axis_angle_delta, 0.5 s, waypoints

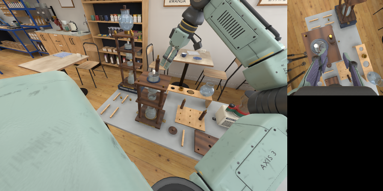R 619 327 419, -4 34 -94, 99 14 0, 46. Base. Head 48 42. Camera 212 62 615, 50 55 -67, 74 -67 0

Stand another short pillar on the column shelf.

position: 10.5 -5.3 -11.3; rotation: -0.01 0.01 -1.00 25.1
base: 0.0 0.0 0.0
head: -0.1 0.0
